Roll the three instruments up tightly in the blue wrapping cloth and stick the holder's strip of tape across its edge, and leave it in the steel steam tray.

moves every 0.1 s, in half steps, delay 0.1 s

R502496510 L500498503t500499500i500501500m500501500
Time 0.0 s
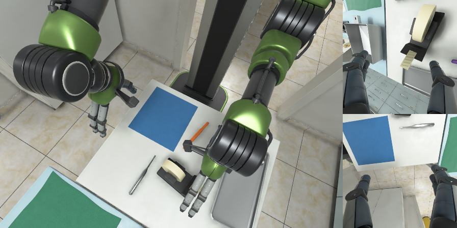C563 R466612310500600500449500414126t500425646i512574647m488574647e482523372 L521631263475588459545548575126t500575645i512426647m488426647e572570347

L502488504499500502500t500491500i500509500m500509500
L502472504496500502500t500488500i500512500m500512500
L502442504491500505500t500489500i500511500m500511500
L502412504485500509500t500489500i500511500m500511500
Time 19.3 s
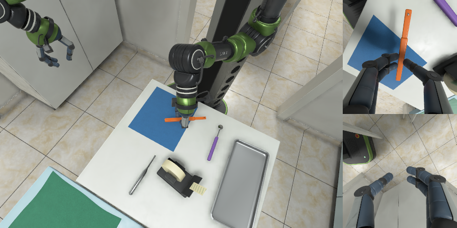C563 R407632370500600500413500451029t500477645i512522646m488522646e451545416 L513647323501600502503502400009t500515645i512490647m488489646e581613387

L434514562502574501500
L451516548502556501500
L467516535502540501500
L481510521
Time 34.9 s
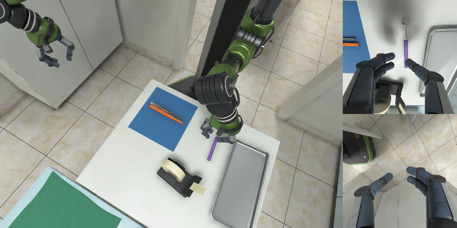C563 R407632370500600500413500451029t500477645i512522646m488522646e451545416 L544648303499600500585501448022t500520645i512481646m488481647e575614384

L518502487502480501500
L508500496500492500500
hold
hold
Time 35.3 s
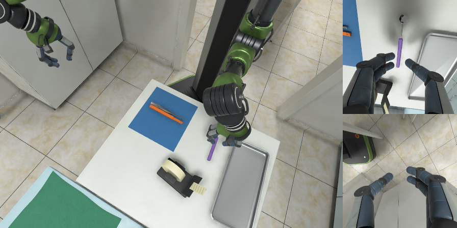C563 R407632370500600500413500451029t500477645i512522646m488522646e451545416 L547649300498600501591503459022t500520645i512481646m488481647e572614381

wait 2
L502508504
L501520506
L501538508500502500500
L501552508
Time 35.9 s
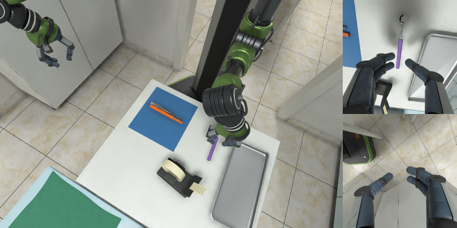C563 R407632370500600500413500451029t500477645i512522646m488522646e451545416 L547651301498600501591502459022t500520645i512481646m488481647e572614381

L501554508
L499550507
L499538504
L500528503
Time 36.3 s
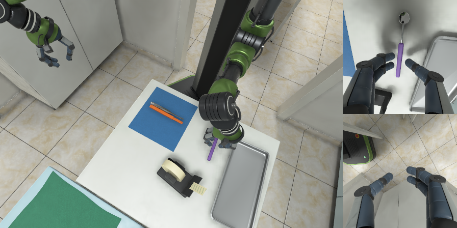C563 R407632370500600500413500451029t500477645i512522646m488522646e451545416 L547660302498600502591502458022t500520645i512481646m488481647e574614383

L502520501
L502512501
hold
L500504503
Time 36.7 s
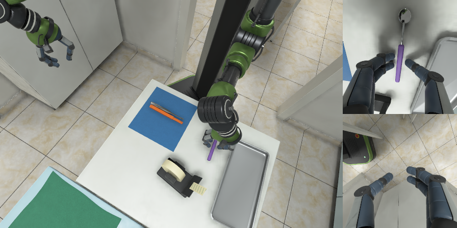C563 R407632370500600500413500451029t500477645i512522646m488522646e451545416 L547663301498600501591502458021t500519645i512481646m488481647e574614384

L500504503500502500500t500501501
hold
hold
Lt500497501i500504500m500504500
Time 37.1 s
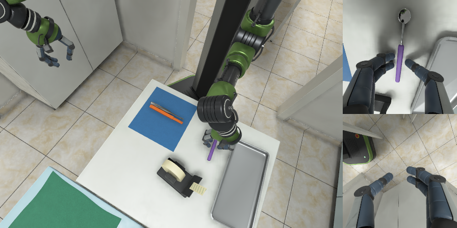C563 R407632370500600500413500451029t500477645i512522646m488522646e451545416 L547663302499600501590502457021t500519645i512481646m488481647e574614384

Lt500496500m500505500
Lt500495500i500505500m500505500
L500504503t500495500i500505500m500505500
Lt500495500i500505500m500505500
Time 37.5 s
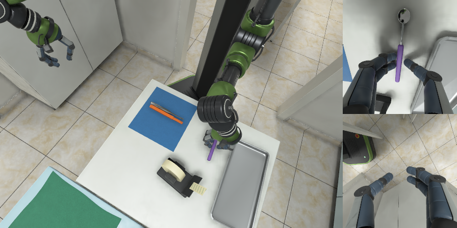C563 R407632370500600500413500451029t500477645i512522646m488522646e451545416 L547663301499600501590502457013t500516645i512486646m488486647e574614384

Lt500495500i500505500m500505500
Lt500501500i500505500m500503500
Lt500497499i500502499m500503499
Lt500494498i500504498m500505498
Lt500492497m500505497
Li500504498
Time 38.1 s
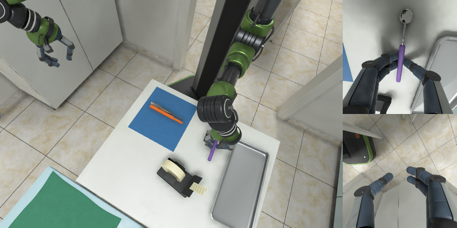C563 R407632370500600500413500451029t500477645i512522646m488522646e451545416 L547663301499600501590502457009t500515645i512489647m488489647e574614384

Lt500492497i500505498m500505498
hold
Lm500506498
hold
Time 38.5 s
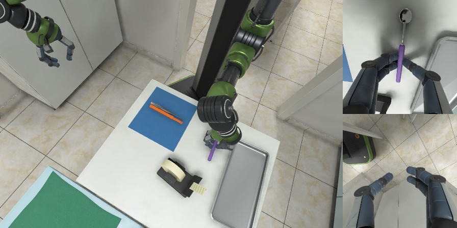C563 R407632370500600500413500451029t500477645i512522646m488522646e451545416 L547663301498600501590502457008t500514645i512489646m488489646e574614384

hold
L500498503
L500494503
L499484504
L495472506500504503500
L484458513502512504500
L471450520503524505500
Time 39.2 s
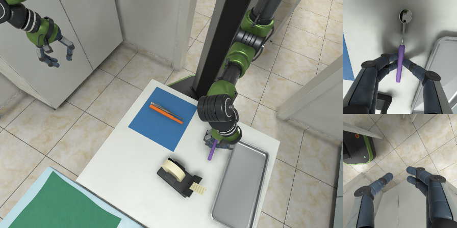C563 R407632370500600500413500451029t500477645i512522646m488522646e451545416 L547661302498600501590502457008t500514645i512489646m488489647e574614384

L452444531507542508500
L436446538510558513500
L422450545514572514500
L416458550516582515500
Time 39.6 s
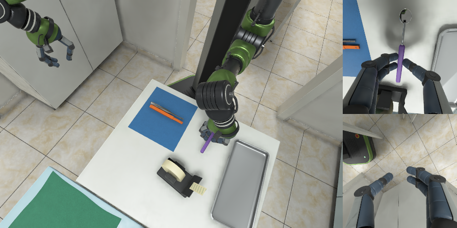C563 R407632370500600500413500451029t500477645i512522646m488522646e451545416 L538652307493600507575509435008t500514645i512489646m488489647e575614385

L410468554519586515500
L408478554521588512500
L405486554522588510500
L402492554523588506500
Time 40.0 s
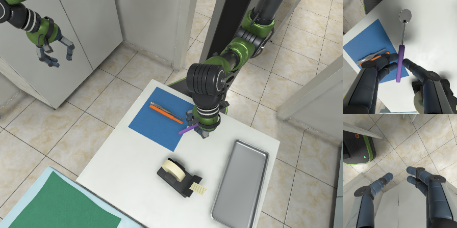C563 R407632370500600500413500451029t500477645i512522646m488522646e451545416 L524647315493598520540521411008t500514645i512489646m488489647e574614383

L402500554525588504500
L402508554524588502500
L410514551523580500500
L422516545520570498500
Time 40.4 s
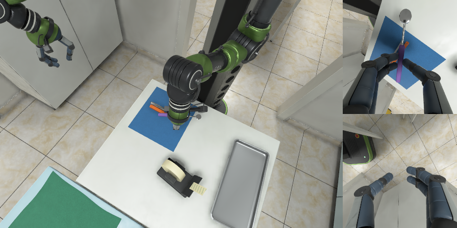C563 R407632370500600500413500451029t500477645i512522646m488522646e451545416 L506647325508593535484536408008t500514645i512489646m488489647e566614376

L441514535515552497500
L460510524510536498500
L479504514506520499500
hold
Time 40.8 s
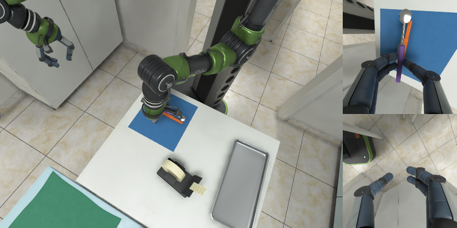C563 R407632370500600500413500451029t500477645i512522646m488522646e451545416 L496649331521590539458544420008t500514645i512489646m488489647e560613372

L499500504
hold
hold
hold
L502508501
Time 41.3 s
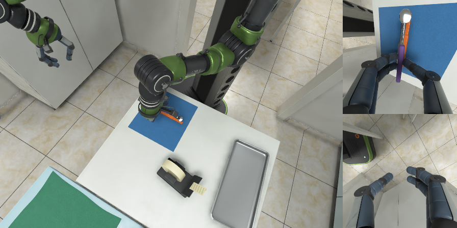C563 R407632370500600500413500451029t500477645i512522646m488522646e451545416 L495649331522590539457545422008t500514645i512489646m488489647e560613372

L502518501500502500500
L502534501500504500500
L500542500t500493498i500506497
L500544500
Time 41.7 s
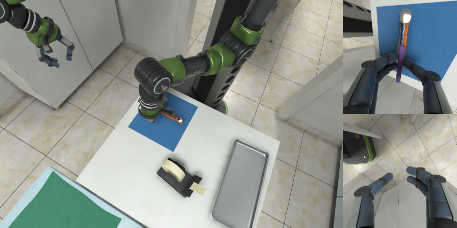C563 R407632370500600500413500451029t500477645i512522646m488522646e451545416 L495653331522589539456545422008t500514645i512489646m488489647e560613372

L500538500499502502500
L502530501
L500522503
L500516503
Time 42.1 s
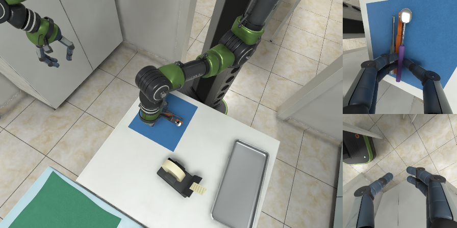C563 R407632370500600500413500451029t500477645i512522646m488522646e451545416 L495659331523589538455545423008t500514645i512489646m488489647e561613373

L500510503
hold
hold
hold
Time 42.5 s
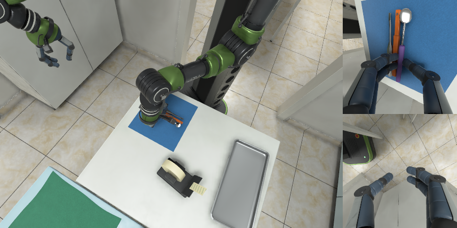C563 R407632370500600500413500451029t500477645i512522646m488522646e451545416 L495662331522590538455544423008t500514645i512489646m488489647e561613373

Li500505499
L502496501t500496498i500502499m500503498
Lt500501500i500497500m500497500
Lt500505500i500494500m500494500
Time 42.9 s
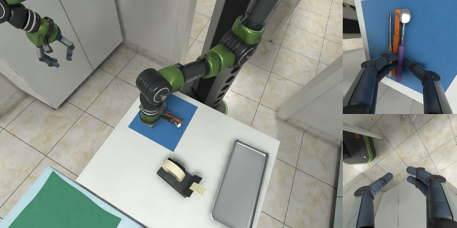C563 R407632370500600500413500451029t500477645i512522646m488522646e451545416 L495662331522590538455544423008t500514645i512488646m488488646e561613373

Lt500506500i500494500m500494500
hold
hold
Lt500502501
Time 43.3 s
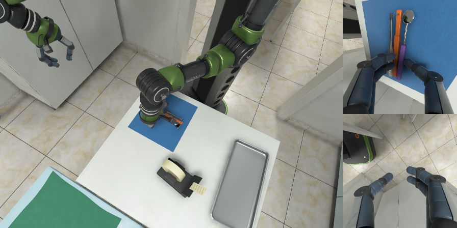C563 R407632370500600500413500451029t500477645i512522646m488522646e451545416 L495661331522590538455544423019t500518645i512482646m488482646e561613373

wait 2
L502494501t500502501
L500488500
L498474499t500502501
L498464496t500500501
L500460497t500499500
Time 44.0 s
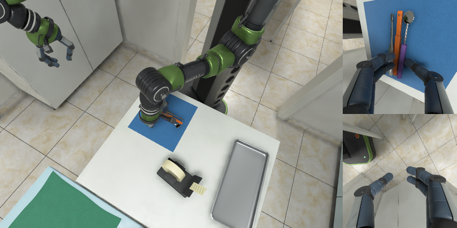C563 R407632370500600500413500451029t500477645i512522646m488522646e451545416 L495659331522590538455544423021t500520646i512482646m488482646e561613373

L498466499
L500478500
hold
hold
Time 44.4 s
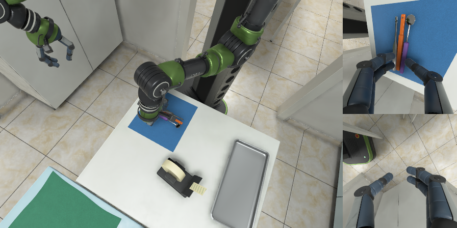C563 R407632370500600500413500451029t500477645i512522646m488522646e451545416 L495654330522590538454544423020t500519646i512482646m488482646e560613372

hold
B500500501
B501498509
B502495523
L500498503 B503491540
